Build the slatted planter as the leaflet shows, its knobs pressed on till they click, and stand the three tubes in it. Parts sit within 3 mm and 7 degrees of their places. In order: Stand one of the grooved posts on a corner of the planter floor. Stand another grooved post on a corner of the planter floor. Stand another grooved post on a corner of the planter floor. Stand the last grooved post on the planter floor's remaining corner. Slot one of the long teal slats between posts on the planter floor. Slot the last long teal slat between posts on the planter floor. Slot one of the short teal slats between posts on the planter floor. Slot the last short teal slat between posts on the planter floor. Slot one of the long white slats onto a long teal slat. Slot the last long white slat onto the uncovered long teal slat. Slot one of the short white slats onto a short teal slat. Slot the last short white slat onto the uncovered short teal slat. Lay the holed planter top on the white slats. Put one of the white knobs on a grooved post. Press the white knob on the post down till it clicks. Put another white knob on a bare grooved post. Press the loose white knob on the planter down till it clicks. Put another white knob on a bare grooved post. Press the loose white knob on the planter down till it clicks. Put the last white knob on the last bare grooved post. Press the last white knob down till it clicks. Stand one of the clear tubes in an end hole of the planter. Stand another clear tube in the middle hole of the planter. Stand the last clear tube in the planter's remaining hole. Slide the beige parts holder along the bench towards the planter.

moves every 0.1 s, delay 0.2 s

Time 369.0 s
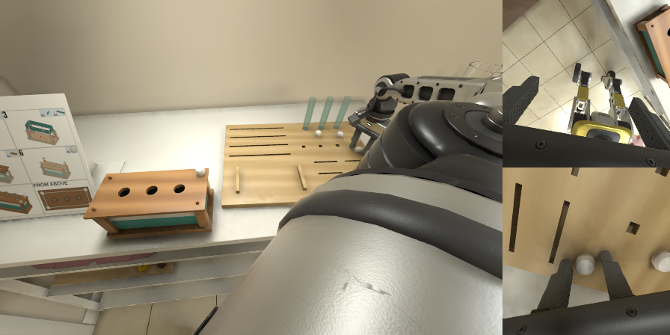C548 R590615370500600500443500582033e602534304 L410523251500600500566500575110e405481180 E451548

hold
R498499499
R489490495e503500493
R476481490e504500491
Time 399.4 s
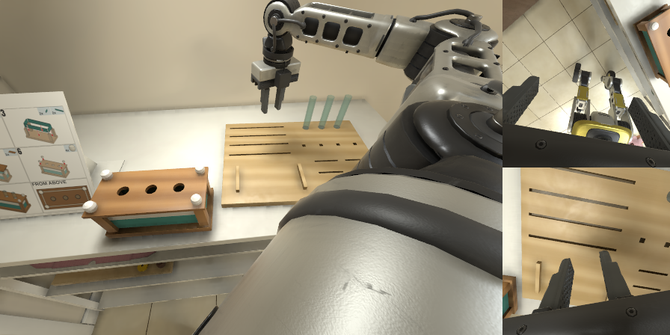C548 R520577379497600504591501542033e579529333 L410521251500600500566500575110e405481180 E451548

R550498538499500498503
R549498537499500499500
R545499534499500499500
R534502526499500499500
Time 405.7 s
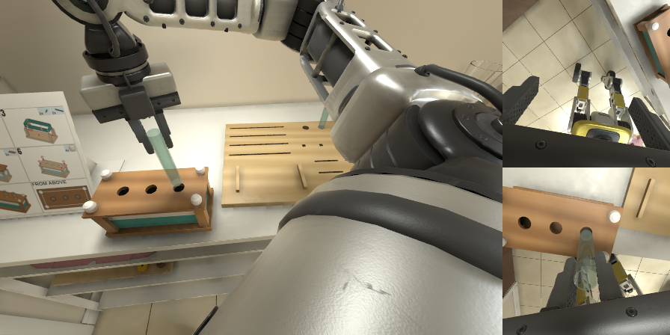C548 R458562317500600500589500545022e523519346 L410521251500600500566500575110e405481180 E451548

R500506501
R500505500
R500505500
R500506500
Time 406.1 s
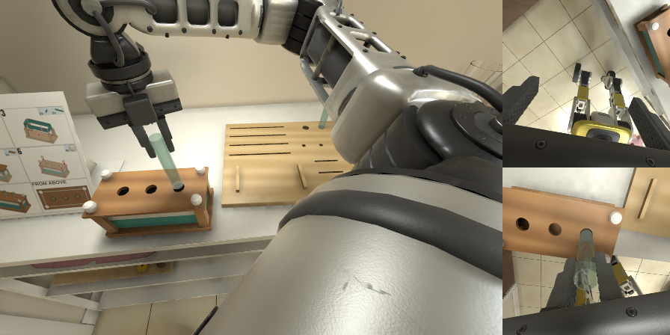C548 R458564317500600500589500545022e523520346 L410521251500600500566500575110e405481180 E451548

R500506500
R500506500
R500504500
hold
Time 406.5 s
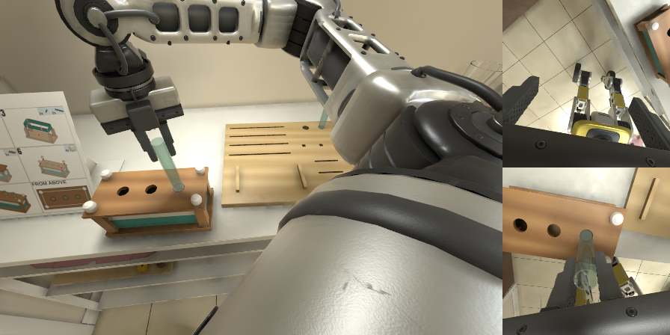C548 R458567317500600500589500545022e523521346 L410521251500600500566500575110e405481180 E451548

hold
R500514500
R500528500
R500535501
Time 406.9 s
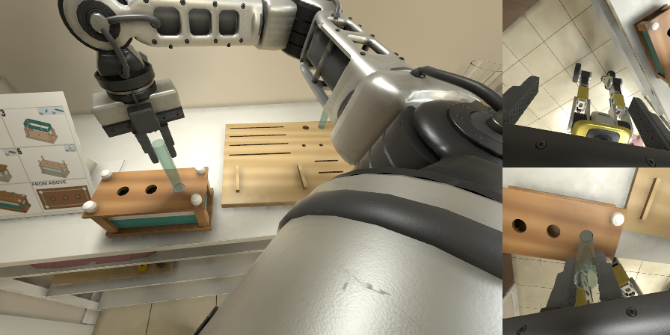C548 R458571317500600500589500545022e523523346 L410521251500600500566500575110e405481180 E451548

R500534501
R500530500
R500525499
R500515500
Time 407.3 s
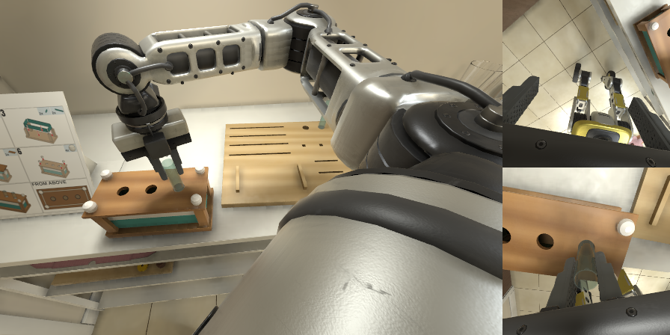C548 R458585317500600500589500545022e524529347 L410521251500600500566500575110e405481180 E451548

R500507500500500500518
hold
hold
R500500500
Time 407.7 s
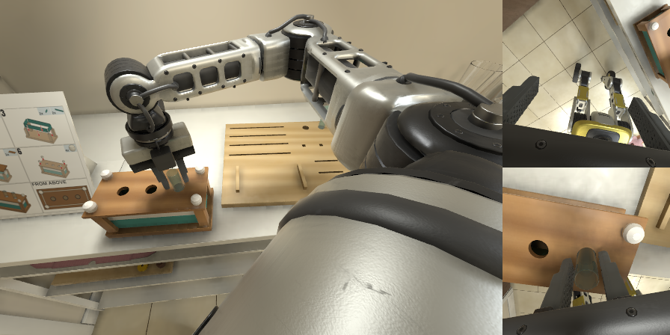C548 R458588317500600500589500545040e524531347 L410521251500600500566500575110e405481180 E451548

R500497500
R501480501
R505464504
R519464515e524481502
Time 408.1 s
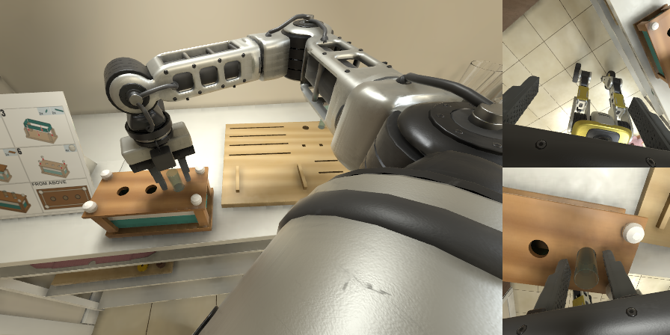C548 R459582317500600500589500545040e524530347 L410521251500600500566500575110e405481180 E451548

R533475526
R542487533500501500500
R544497535
R544501536
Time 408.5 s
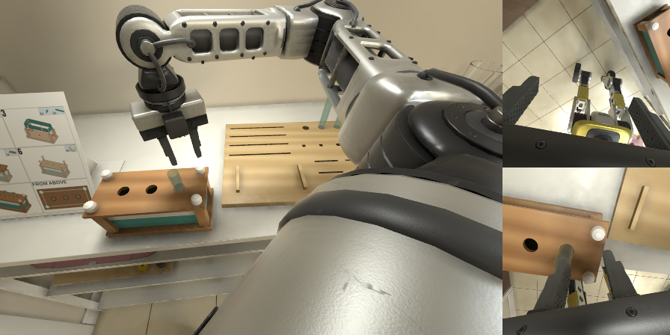C548 R473573328500600500590500544040e539525347 L410522251500600500566500575110e405481180 E451548

R545502536
R545501536
R545501536
R545502536
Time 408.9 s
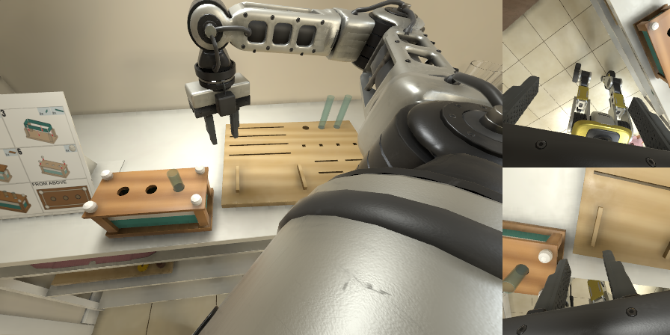C548 R490574342500600500590500544040e561527342 L410522251500600500566500575110e405481180 E451548

R545502536
R544501537
R544501537500501500500
R545502536
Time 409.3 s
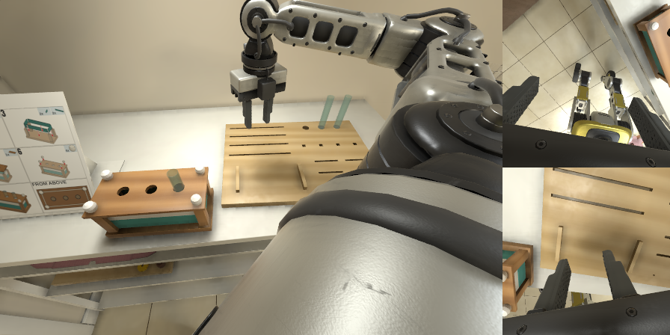C548 R509574357500600500590500544040e577529334 L410522251500600500566500575110e405481180 E451548

R545502536
R545501536
R544501536
R544501536e506502495
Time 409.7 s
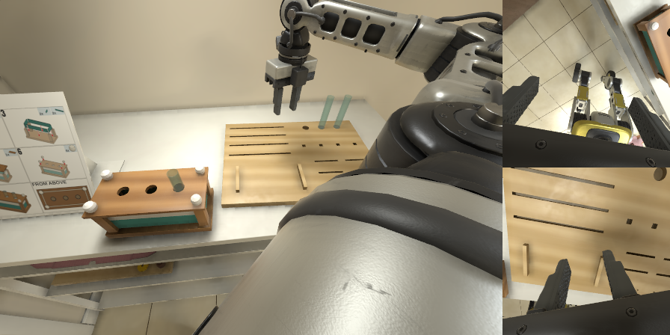C548 R528575372499600499590501543040e584529328 L410522251500600500566500575110e405481180 E451548

R544502536501501499500e503503498
R545502536e500501501
R545501536e496499505
R544501536e490499509
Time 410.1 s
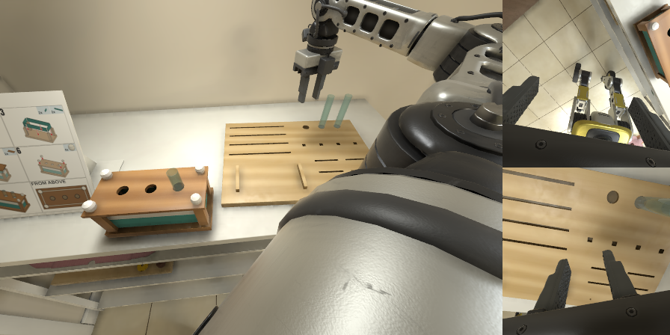C548 R550575389500600500591500542040e586529327 L410521251500600500566500575110e405481180 E451548

R541502535
R532505527
R521508518
R510505510
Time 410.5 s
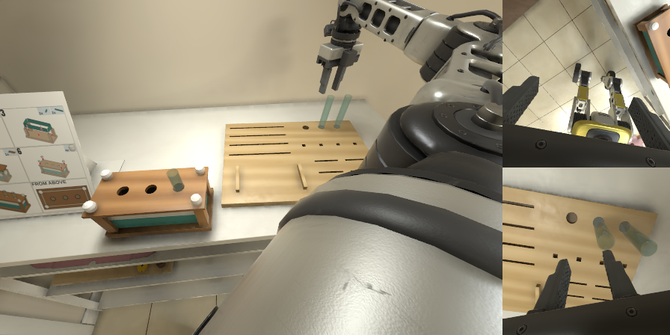C548 R566577401500600499591500542040e581529331 L410521251500600500566500575110e405481180 E451548

hold
hold
hold
R499516500
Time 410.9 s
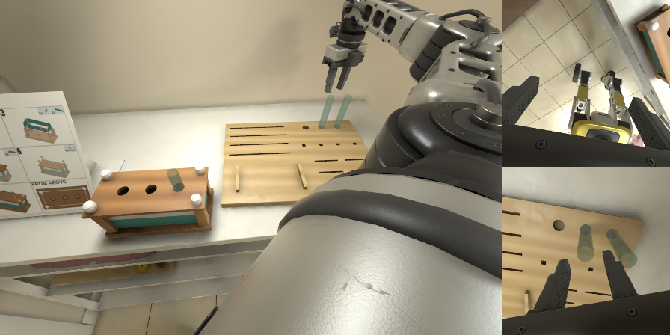C548 R568578403500600500591500542040e579529332 L410521251500600500566500575110e405481180 E451548

R499531500
R500533500
R500526500
R500515500
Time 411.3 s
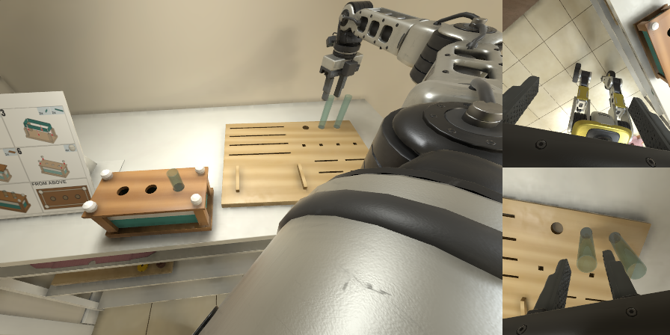C548 R568588403501600500591500542040e579530332 L410521251500600500566500575110e405481180 E451548

R500506500
hold
hold
R500500500500500500460
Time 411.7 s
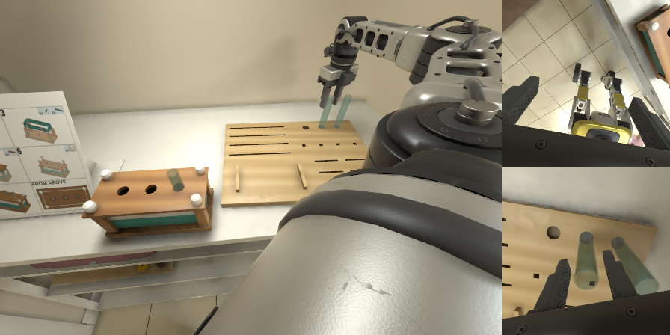C548 R567592403500600500591500542040e579530332 L410521251500600500566500575110e405481180 E451548

hold
hold
hold
R500498500
R498488499
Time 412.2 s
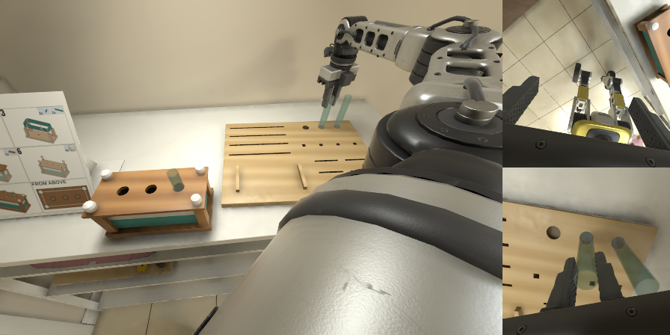C548 R568592403500600500591500542022e579530332 L410521251500600500566500575110e405481180 E451548

R494477496
R480475486
R466479475
R458483469
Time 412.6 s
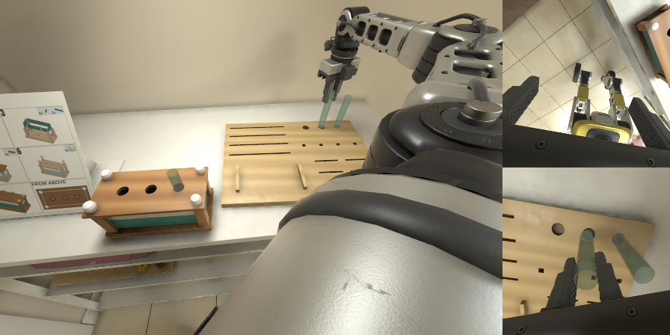C548 R564584401500600500591499542022e581529331 L410521251500600500566500575110e405481180 E451548

R456485468
R455486468499500501500
R455486468
R454486468
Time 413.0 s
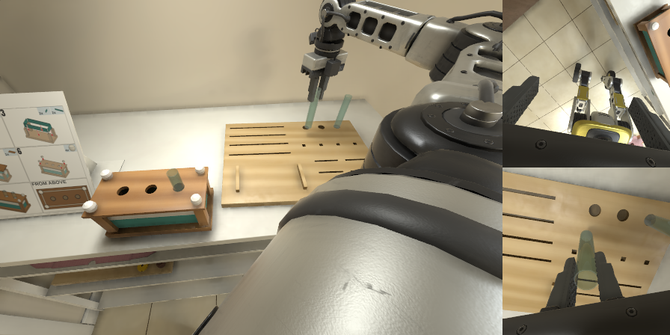C548 R546577388501600501591499542022e585528327 L410521251500600500566500575110e405481180 E451548

R454486467
R455486467499499500500
R455486468
R455486469
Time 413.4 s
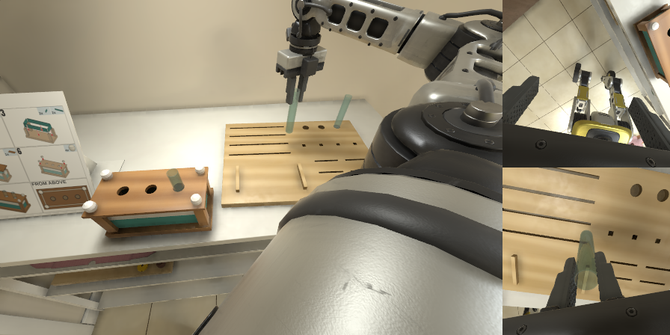C548 R524571372500600500590500543022e582528330 L410521251500600500566500575110e405481180 E451548

R456486468e478496515 Le500500499
R456486468
R454484467
R454486467500499500500
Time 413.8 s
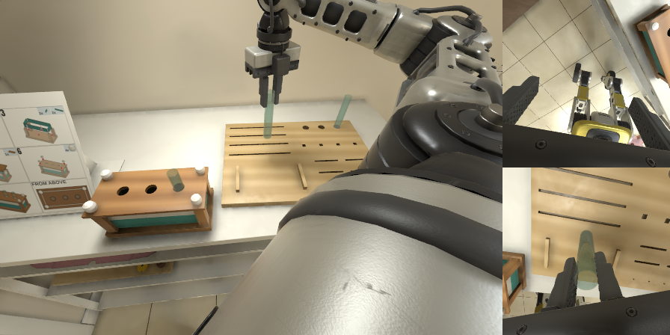C548 R507565361500600500590500543022e573527336 L410521251500600500566500575110e405481180 E451548

R456486469
R456486468
R455486468
R455486468
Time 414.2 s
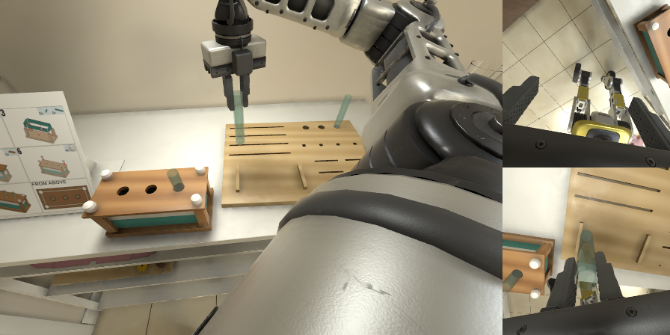C548 R488559347500600500590500544022e557524344 L410521251500600500566500575110e405481180 E451548

R456485469e453487506
R456486468e452484502
R455486468500499501500e453481498
R455488468e453477493
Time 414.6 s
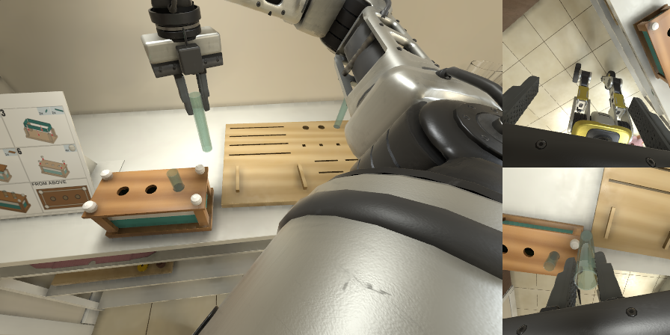C548 R469553334500600500590500544022e537519347 L410521251500600500566500575110e405481180 E451548

R455491468
R458503470
R462515473
R476524483
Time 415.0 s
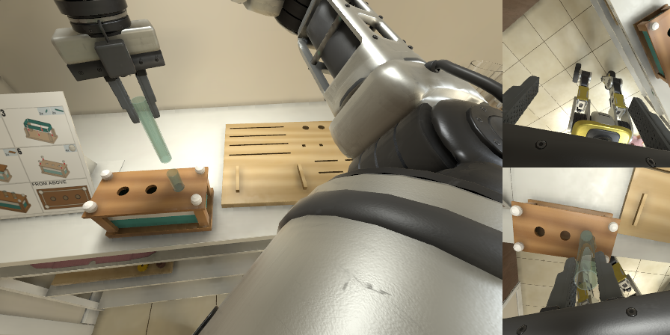C548 R448551319500600500589500545022e516512343 L410522251500600500566500575110e405481181 E451548

R489525492
R497517498
hold
hold
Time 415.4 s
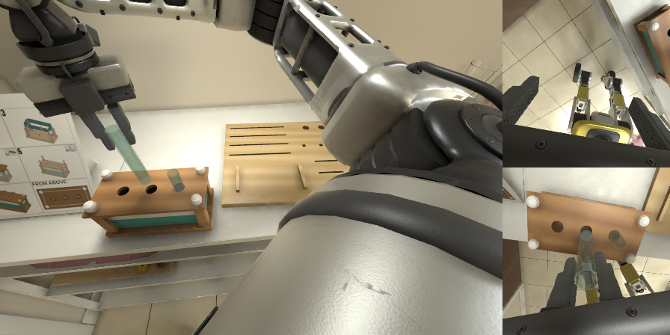C548 R443559315500600500589500545022e509515342 L410521251500600500566500575110e405481180 E451548

hold
R500501500
R500503501
R500506501
R500506501
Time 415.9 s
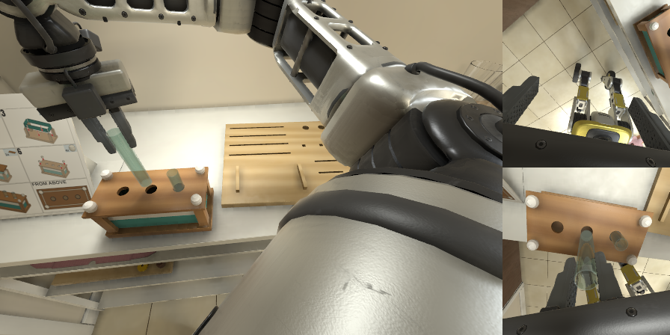C548 R443560316500600500589500545022e509516342 L410521251500600500566500575110e405481180 E451548

R500506500
R500506500
R500506500
R500505500
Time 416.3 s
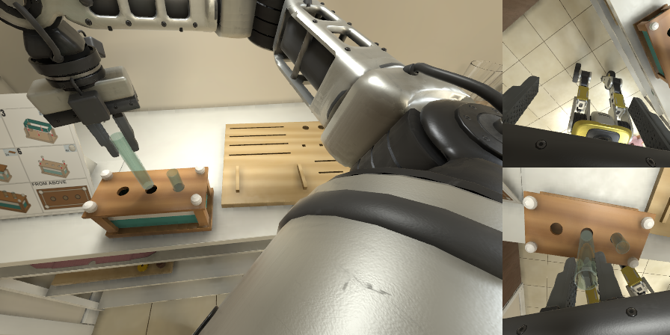C548 R443563316500600500589500545022e509517342 L410521251500600500566500575110e405481180 E451548

R500505500
R500506500
R500506500
R500506500
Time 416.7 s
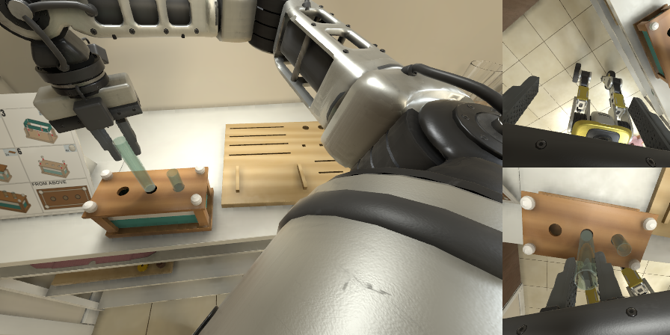C548 R443565316500600500589500545022e510518342 L410521251500600500566500575110e405481180 E451548

R500506500
hold
hold
hold
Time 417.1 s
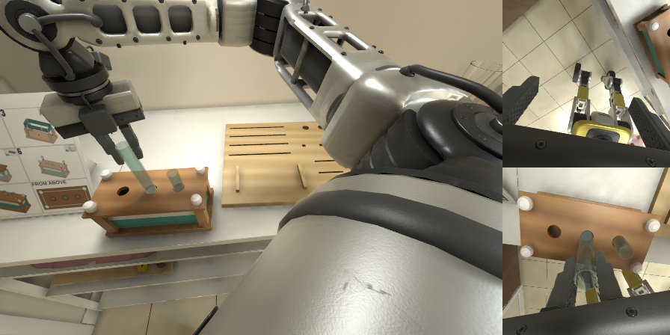C548 R443567316500600500589500545022e510519342 L410521251500600500566500575110e405481180 E451548

R500514500
R500528500
R500535501
R500534501
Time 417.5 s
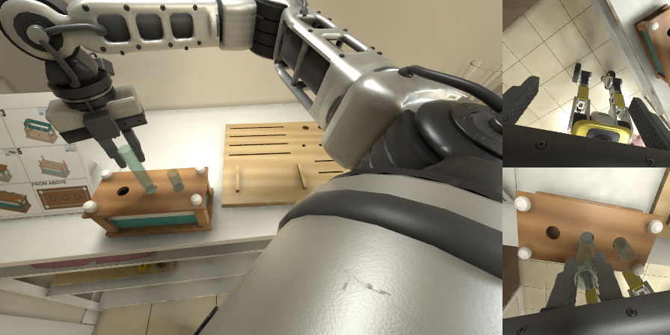C548 R443573316500600500589500545022e510522343 L410521251500600500566500575110e405481180 E451548

R500530500
R500525499
R500516500
R500507500500500500518
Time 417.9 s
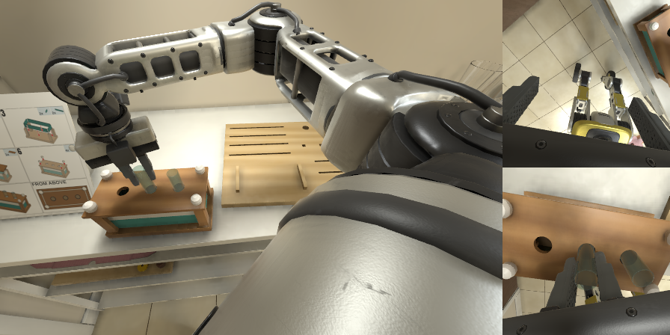C548 R443587316500600500589500545022e509528343 L410521251500600500566500575110e405481180 E451548

hold
R500501500
hold
R500497500
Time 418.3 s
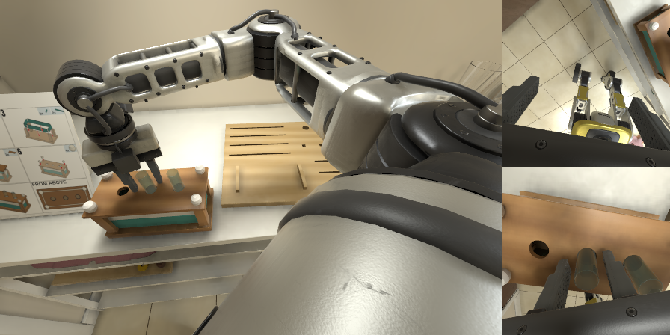C548 R443588316500600500589500545040e509529343 L410521251500600500566500575110e405481180 E451548

R501480501e501488500
R506464504e506479501
R522463514
R539474524
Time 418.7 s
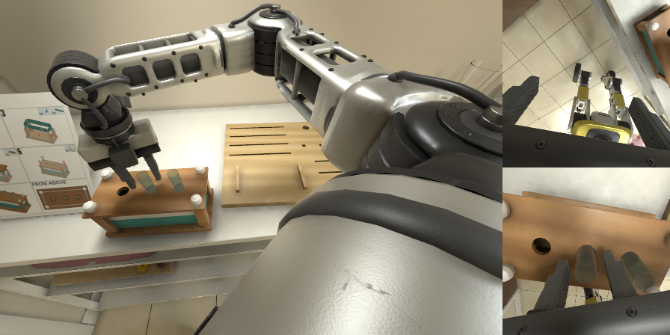C548 R444580317500600500589500545040e511524343 L410522251500600500566500575110e405481180 E451548

R549487532
R553497534
R553501534
R553502534
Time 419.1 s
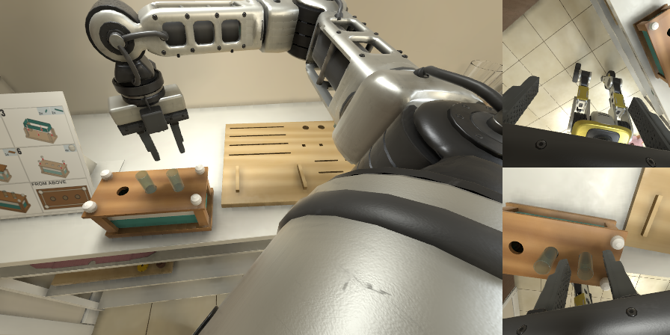C548 R466573330499600500589501545040e533523347 L410521251500600500566500575110e405481180 E451548

R554502535
R554502535500501499500
R553501534
R553501534
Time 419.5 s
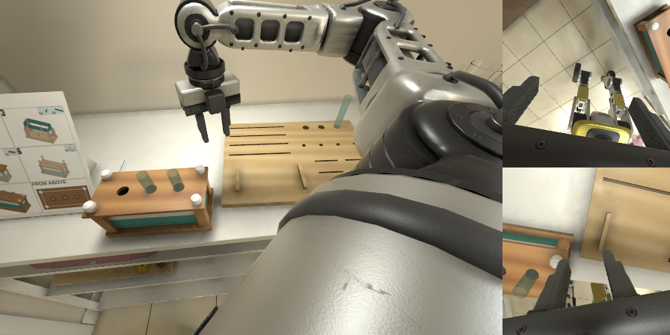C548 R489574345500600500590501544040e558526343 L410521251500600500566500575110e405481180 E451548

R553501534
R553501534
R553501534
R553502534
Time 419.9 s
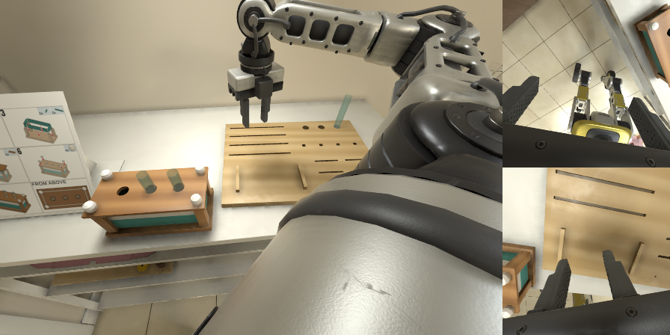C548 R508574357500600500590500544040e576528334 L410521251500600500566500575110e405481180 E451548

R553502535
R554501535
R554501534500501500500e513505487 Le500500499
R553501534
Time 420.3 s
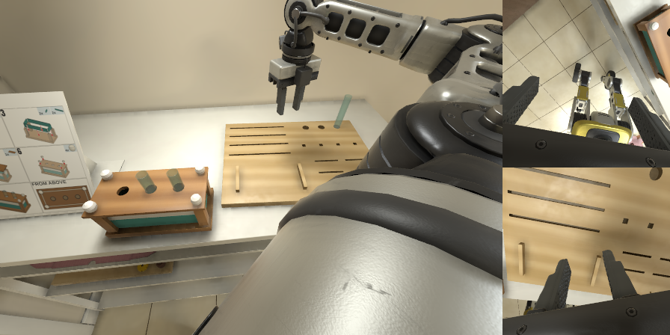C548 R535575374500600499590500544040e586529326 L410521251500600500566500575110e405481180 E451548

R552501535
R553502534501500499500
R553501535
R553501535
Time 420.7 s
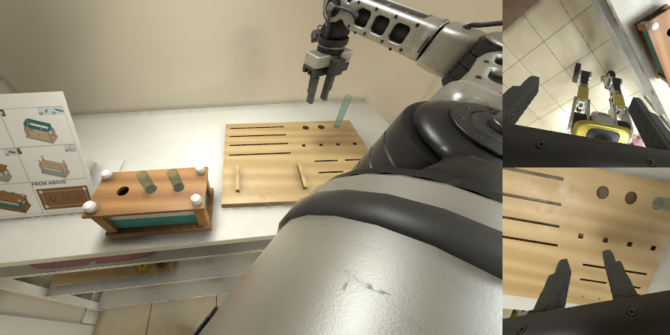C548 R554575386499600499590501543040e589530324 L410521251500600500566500575110e405481180 E451548

R550501534
R546502532
R535505524
R522507516
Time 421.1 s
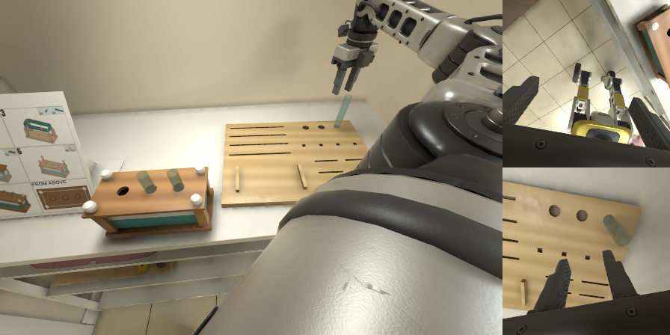C548 R576576400499600500590501543040e584529329 L410521251500600500566500575110e405481180 E451548

R510505508
R502502503500501499500
hold
hold
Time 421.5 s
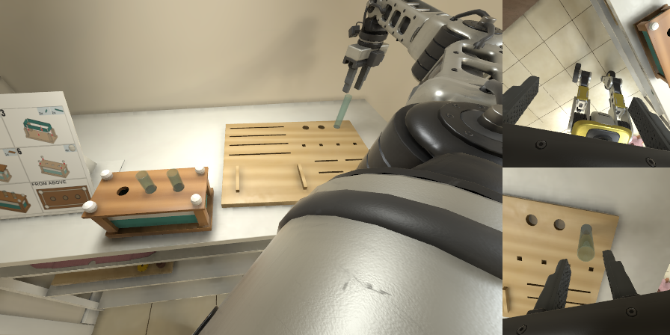C548 R583578404500600499591500542040e580529332 L410521251500600500566500575110e405481180 E451548

hold
hold
R499515500
R499530500
R501533500
